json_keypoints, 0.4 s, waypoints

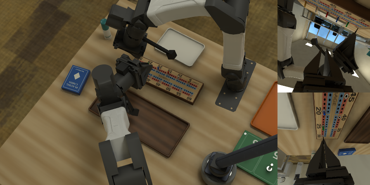R 381 -235 833, 33 7 -94, -21 98 -1, 3. L 310 -177 906, -19 -97 -16, 97 -15 -21, 13. Camera -51 372 2055, 27 -36 -89, -89 -45 -9
{"right": {"points": [341.4, -243.0, 946.0, 383.6, -246.5, 833.1, 378.7, -223.8, 832.9]}, "left": {"points": [332.8, -60.4, 924.6, 326.2, -179.2, 902.1, 294.0, -174.1, 909.0]}}

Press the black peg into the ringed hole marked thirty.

{"right": {"points": [342.3, -245.7, 944.5, 384.1, -247.8, 831.6, 379.9, -228.3, 831.4]}, "left": {"points": [332.7, -60.4, 924.3, 326.1, -179.2, 901.9, 293.9, -174.1, 908.8]}}
